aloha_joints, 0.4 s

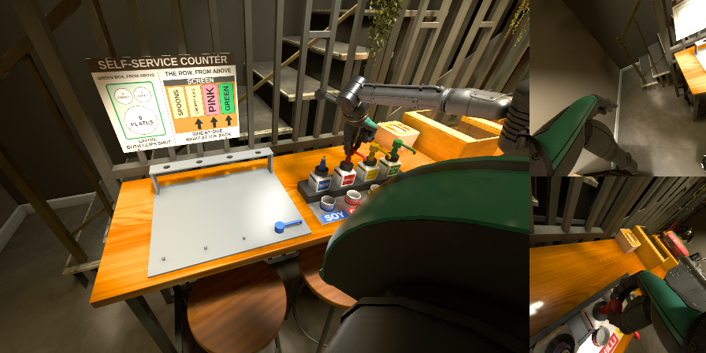R joints 42 103 -53 89 62 -76 87, 321 -706 169, -1 0 -100, -1 -100 0, 19, tips 16 28 124, 25 61 125, 7 62 124, -10 43 56, -22 42 51. L joints 23 118 24 99 117 -92 19, 324 378 536, 0 0 -100, -100 0 0, 96, tips 15 12 123, 21 -106 124, 4 -106 125, -13 -107 122, -28 -104 102. Torso joints 400. Base. Head -45 36. Camera 66 -59 524, 57 -57 -59, -71 -71 1
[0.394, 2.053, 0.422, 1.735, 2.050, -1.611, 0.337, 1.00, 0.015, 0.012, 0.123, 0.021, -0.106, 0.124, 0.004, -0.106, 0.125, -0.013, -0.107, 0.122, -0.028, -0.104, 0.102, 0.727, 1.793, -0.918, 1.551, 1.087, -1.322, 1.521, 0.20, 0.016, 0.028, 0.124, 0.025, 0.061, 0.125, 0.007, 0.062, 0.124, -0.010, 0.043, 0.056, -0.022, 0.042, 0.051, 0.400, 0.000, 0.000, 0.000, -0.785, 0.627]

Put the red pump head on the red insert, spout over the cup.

[0.390, 2.057, 0.424, 1.734, 2.053, -1.609, 0.338, 1.00, 0.015, 0.012, 0.123, 0.021, -0.106, 0.124, 0.004, -0.106, 0.125, -0.013, -0.107, 0.122, -0.028, -0.104, 0.102, 0.726, 1.790, -0.918, 1.550, 1.088, -1.323, 1.518, 0.07, 0.016, 0.026, 0.124, 0.025, 0.062, 0.125, 0.007, 0.063, 0.125, -0.010, 0.043, 0.056, -0.021, 0.041, 0.051, 0.399, 0.000, 0.000, 0.000, -0.785, 0.627]
